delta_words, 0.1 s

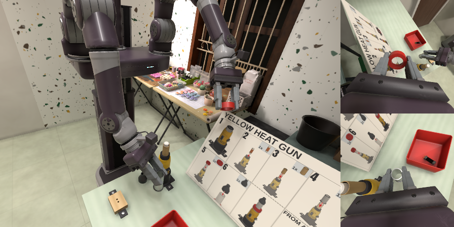R 13 438 341, 64 73 -25, -36 0 -93, 27. L 207 240 472, 3 70 -71, -100 0 -5, 45. Base. Camera 1363, 5 52 85, 99 -10 0

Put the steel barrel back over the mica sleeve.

R right 2 up 52 away 9 tipaway 0 close 27 L right 0 tipaway 0 close 10 B500500500
